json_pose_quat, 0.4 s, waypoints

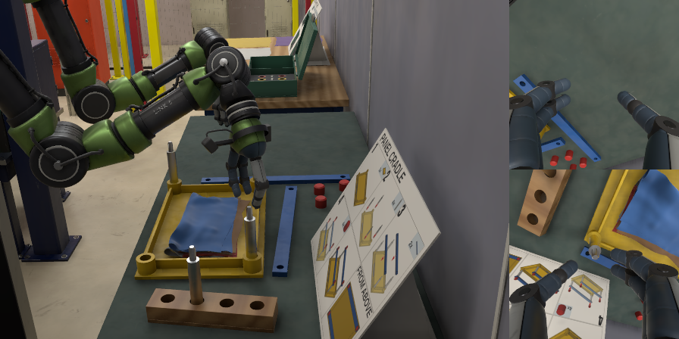R 581 -155 182, -2 1 -100, -50 86 2, 42, tips 0 -30 145, 12 29 147, -12 29 147. L 490 456 132, 0 0 -100, 56 83 -1, 60, tips 0 39 145, 12 -38 146, -12 -38 147. Base. Camera 671 -1145 668, -7 91 -40, 100 6 -4
{"right": {"position": [0.581, -0.155, 0.182], "rotation": [0.007, 0.261, -0.965, -0.010], "gripper": 0.042, "thumb": [0.000, -0.030, 0.145], "index": [0.012, 0.029, 0.147], "middle": [-0.012, 0.029, 0.147]}, "left": {"position": [0.490, 0.456, 0.132], "rotation": [0.001, -0.295, -0.955, 0.003], "gripper": 0.060, "thumb": [0.000, 0.039, 0.145], "index": [0.012, -0.038, 0.146], "middle": [-0.012, -0.038, 0.147]}, "base": [0.000, 0.000, 0.000]}

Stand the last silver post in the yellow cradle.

{"right": {"position": [0.493, -0.286, 0.175], "rotation": [0.000, 0.345, -0.939, 0.001], "middle": [-0.012, 0.029, 0.146]}, "left": {"position": [0.489, 0.456, 0.132], "gripper": 0.061, "thumb": [0.000, 0.040, 0.146], "index": [0.012, -0.039, 0.146], "middle": [-0.012, -0.039, 0.147]}}
